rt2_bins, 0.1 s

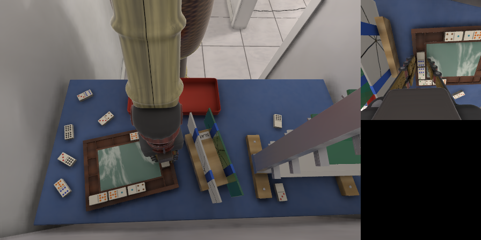R 580 -6 813, 0 0 -100, 20 -98 0, 33. Base. Camera 719 15 1374, -41 5 -91, 5 100 4

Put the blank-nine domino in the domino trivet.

0 128 128 140 128 128 128 179 128 128 128
